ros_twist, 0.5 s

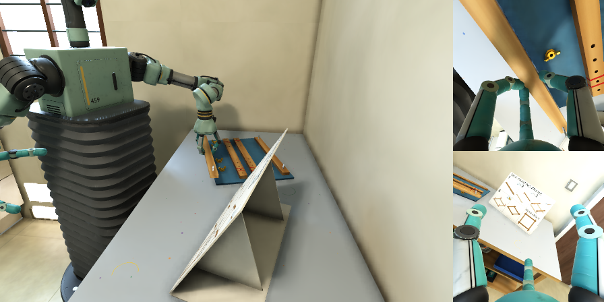R 295 -396 244, 86 50 -7, 50 -86 -4, 142, tips 0 -82 147, 71 41 147, -71 41 147. L 390 214 63, 1 0 -100, 80 60 1, 21, tips 0 27 146, 6 -13 140, -6 -13 140. Base. Camera 893 -623 500, -40 82 -41, 90 44 1

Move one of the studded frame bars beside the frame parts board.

right_twist: {linear: {x: 0.000, y: -0.001, z: 0.000}, angular: {x: 0.00, y: 0.00, z: 0.00}}
right_gripper: {position: 0.142}
right_thumb: {thumb_x: 0.000, thumb_y: 0.000, thumb_z: 0.000}
right_index: {index_x: 0.000, index_y: 0.000, index_z: 0.000}
right_middle: {middle_x: 0.000, middle_y: 0.000, middle_z: 0.000}
left_twist: {linear: {x: -0.033, y: -0.037, z: -0.082}, angular: {x: 0.00, y: 0.00, z: 0.00}}
left_gripper: {position: 0.006}
left_thumb: {thumb_x: 0.000, thumb_y: 0.000, thumb_z: 0.000}
left_index: {index_x: 0.000, index_y: 0.000, index_z: 0.000}
left_middle: {middle_x: 0.000, middle_y: 0.000, middle_z: 0.000}
cmd_vel: {linear: {x: 0.000, y: 0.000}, angular: {z: 0.000}}
